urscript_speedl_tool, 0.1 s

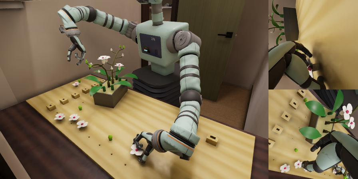R -302 228 700, -38 76 -53, 74 59 32, 17, tips 13 19 105, 12 61 105, 6 36 62. L -4 457 353, -61 78 -14, 27 3 -96, 35, tips 12 -7 95, 13 -74 97, 5 -36 62. Base. Camera 474, -1 49 87, 100 3 0

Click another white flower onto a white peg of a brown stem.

speedl(in_tool([0.000, 0.000, 0.000, 0.00, 0.00, 0.00]), a=5) # right
rq_move(199) # right
set_thumb([0.000, 0.000, 0.000]) # right
set_index([0.000, 0.000, 0.000]) # right
set_middle([0.000, 0.000, 0.000]) # right
speedl(in_tool([0.000, 0.000, 0.000, 0.00, 0.00, 0.00]), a=5) # left
rq_move(129) # left
set_thumb([0.002, 0.013, 0.007]) # left
set_index([0.000, 0.000, 0.000]) # left
set_middle([0.000, 0.000, 0.000]) # left
set_base([0.000, 0.000, 0.00])
